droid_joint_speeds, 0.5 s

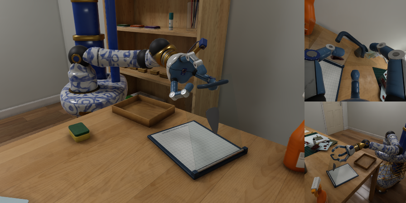R joints -85 93 -108 85 -51 -35 -138, 666 457 189, 92 34 -20, 38 -89 24, 50, tips 0 -34 133, 39 22 146, -16 10 108. Torso joints 336. Camera 1153 320 362, -92 3 -39, 4 100 -1

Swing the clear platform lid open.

[0.12, 0.01, -0.01, 0.08, 0.42, -0.23, -0.25, 0.69, 0.000, 0.011, 0.001, 0.000, 0.000, 0.000, 0.000, 0.000, 0.000, 0.000]
